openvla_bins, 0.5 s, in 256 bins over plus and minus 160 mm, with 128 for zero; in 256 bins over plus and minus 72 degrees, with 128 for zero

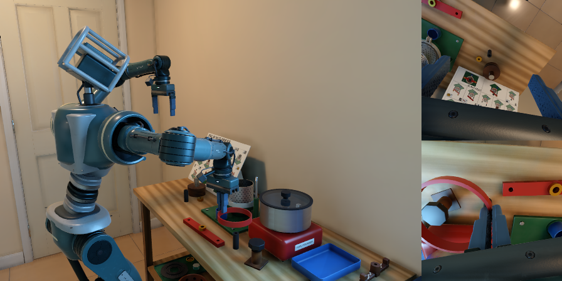R 41 238 1123, 2 98 21, -72 -14 68, 4. L -204 -124 1402, 2 98 22, -71 -14 69, 110. Base. Camera 640, -2 -98 -22

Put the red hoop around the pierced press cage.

124 92 211 128 128 128 0 128 128 128 128 128 128 255 128 128 128
